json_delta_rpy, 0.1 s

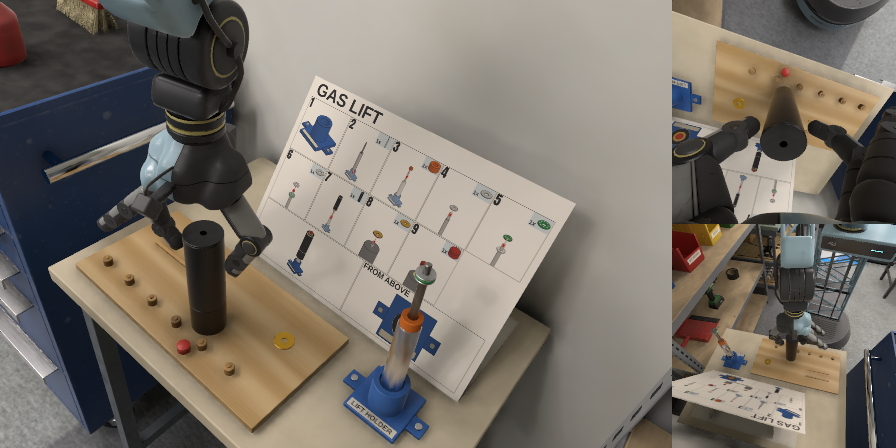R 676 -92 911, 0 1 -100, -35 94 0, 63, tips 0 -44 169, 30 125 157, 0 42 171, -30 123 159. Camera 414 -522 1393, 58 49 -65, 71 -69 11

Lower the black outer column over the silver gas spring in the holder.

{"arm": {"grip": 0.35}}
